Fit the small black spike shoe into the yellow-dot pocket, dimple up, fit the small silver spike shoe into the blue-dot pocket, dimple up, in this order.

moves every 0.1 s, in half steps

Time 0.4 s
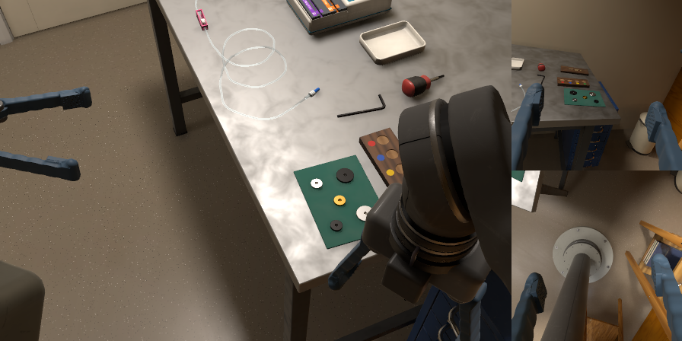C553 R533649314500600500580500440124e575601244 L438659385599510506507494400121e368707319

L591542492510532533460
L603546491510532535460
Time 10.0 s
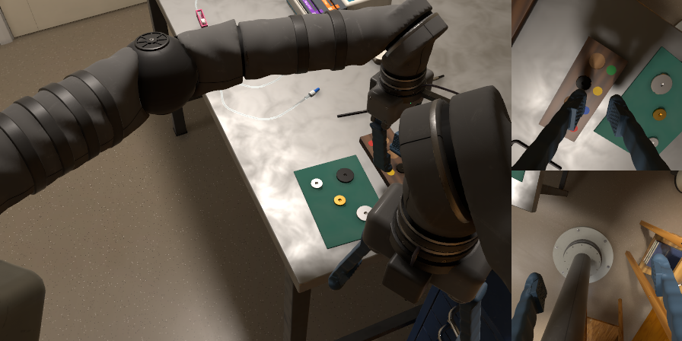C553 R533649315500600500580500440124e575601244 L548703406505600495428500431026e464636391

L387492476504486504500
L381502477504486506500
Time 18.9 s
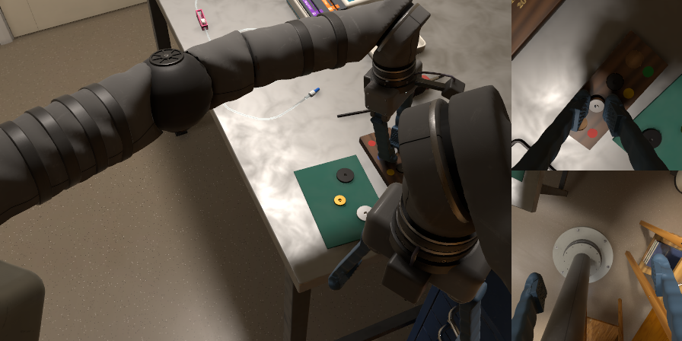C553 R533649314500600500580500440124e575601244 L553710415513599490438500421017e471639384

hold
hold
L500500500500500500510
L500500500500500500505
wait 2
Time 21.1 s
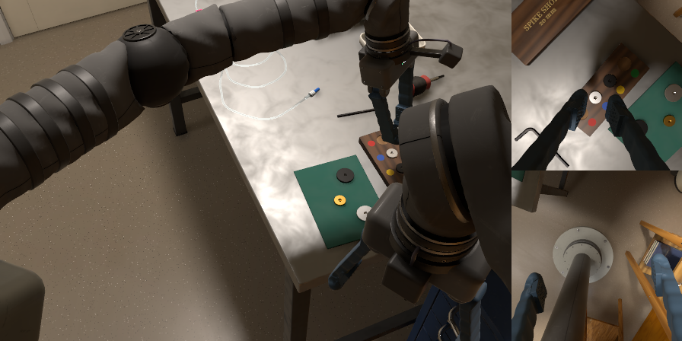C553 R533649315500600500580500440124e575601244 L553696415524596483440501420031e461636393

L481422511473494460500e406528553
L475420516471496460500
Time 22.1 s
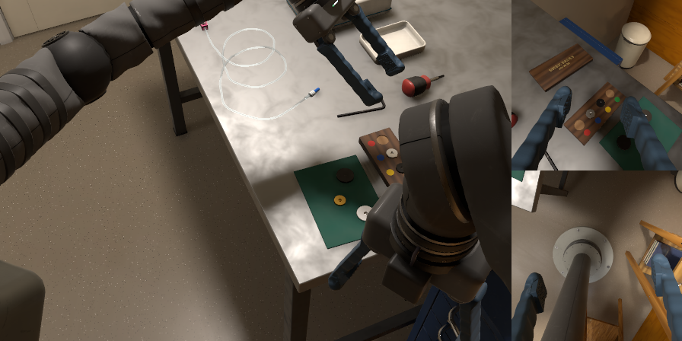C553 R533649314500600500580500440124e575601244 L546675420564565458445500416060e434648405

hold
hold
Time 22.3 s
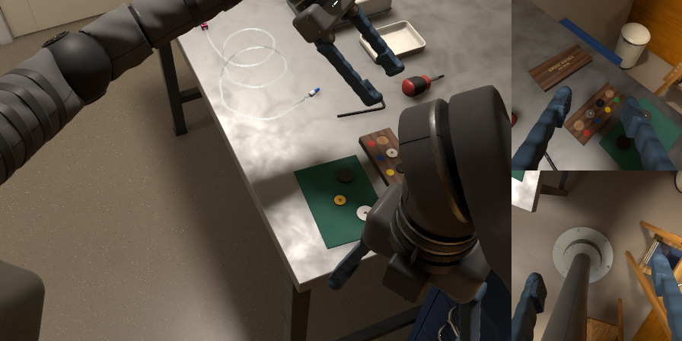C553 R533649314500600500580500440124e575601244 L546675420564564458445500416060e434648405

hold
hold
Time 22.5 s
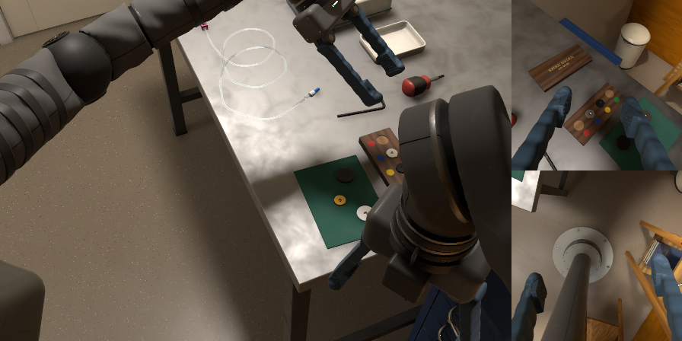C553 R533649314500600500580500440124e575601244 L546675420564564458445500416060e434648405

hold
hold
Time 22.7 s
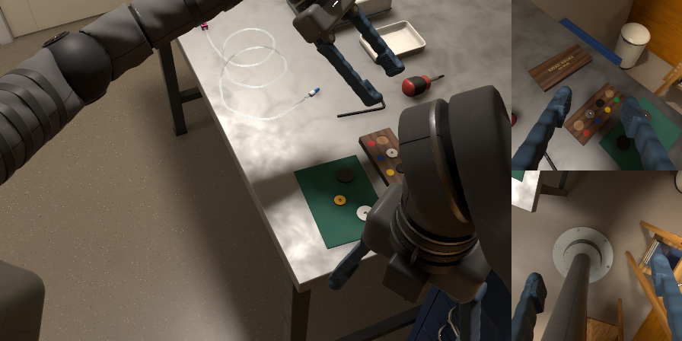C553 R533649314500600500580500440124e575601244 L546675420564564458445500416060e434648405

hold
hold
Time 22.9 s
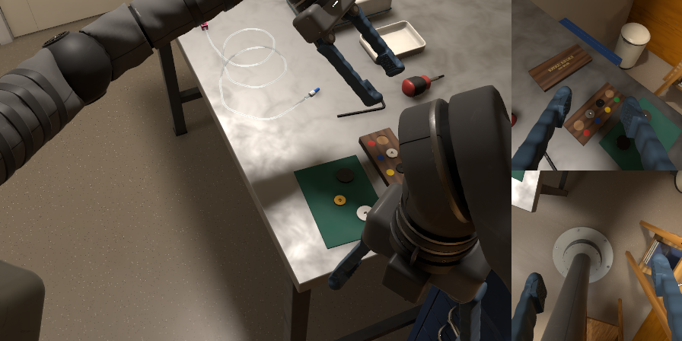C553 R533649314500600500580500440124e575601244 L546675420564564458445500416060e434648405

done
